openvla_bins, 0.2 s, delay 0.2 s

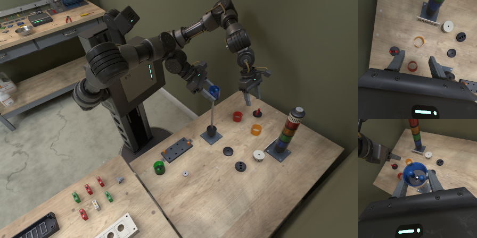R 146 -105 859, 75 58 31, -30 73 -62, 49. L 355 -91 970, 32 83 46, -77 51 -39, 62. Base. Camera 862, -8 -67 -73

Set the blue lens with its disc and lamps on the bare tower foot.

129 141 143 128 128 128 100 128 128 128 128 128 128 144 128 128 128
